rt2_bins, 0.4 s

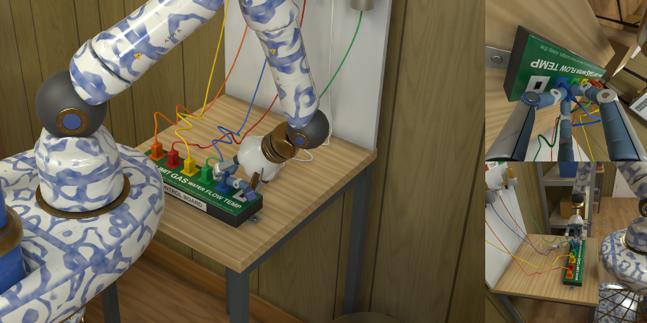R 354 -80 801, -1 70 -71, 2 71 70, 11, tips 0 -7 145, 15 8 145, -15 8 144. Camera -647 -910 1717, 65 52 -56, 62 -78 0

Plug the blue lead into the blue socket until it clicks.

0 128 127 127 124 128 128 253 128 127 128 128 128 128 128 128 128
